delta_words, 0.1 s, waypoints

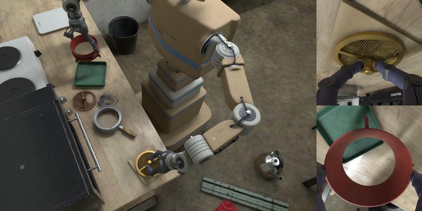R -314 880 833, 0 100 0, -87 0 49, 124, tips 0 -74 146, 0 67 146. L 14 993 295, -52 83 20, -36 0 -93, 17, tips 0 17 146, 0 -16 147. Base. Camera 1823, 4 87 50, 100 -5 0

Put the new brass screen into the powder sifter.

R left 1 away 1 tipaway 0 close 15t500536507i500449499 L right 0 tipaway 0 close 8t500496500i500505500 B500500500
